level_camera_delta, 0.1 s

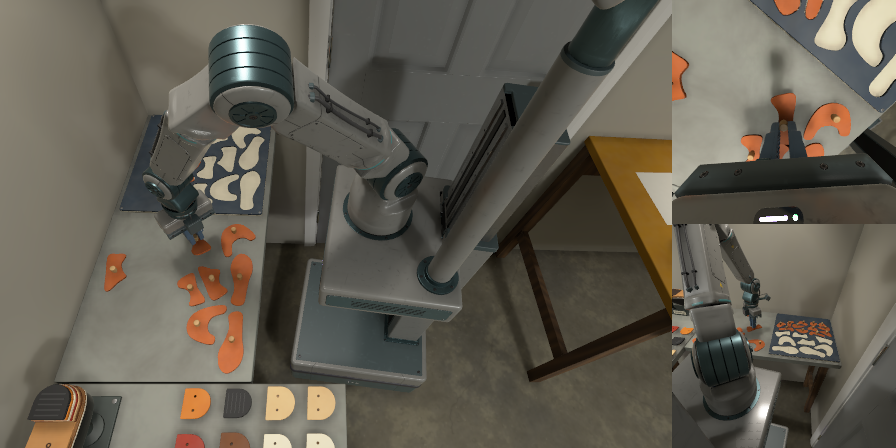R -270 819 476, 0 100 0, 74 0 67, 11. Base. Camera 1687, 7 84 54, 100 -8 0

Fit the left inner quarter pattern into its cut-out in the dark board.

R493500555501514500489 B500500500
